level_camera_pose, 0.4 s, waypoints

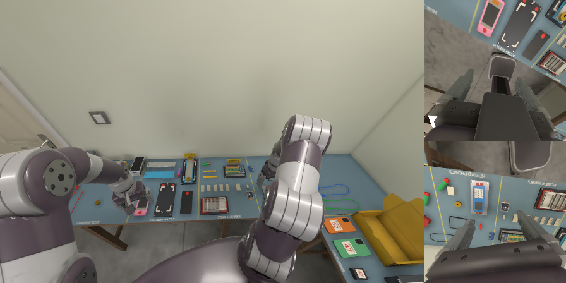R 281 678 420, 0 100 0, -94 0 -33, 94. L -301 621 276, 0 100 0, 94 0 33, 94. Base. Camera 882, 0 69 72, 100 0 0
R570669355500600500406500467094 L425655319500600500594500533094 B500500500

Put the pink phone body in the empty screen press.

R570670355 B575501380
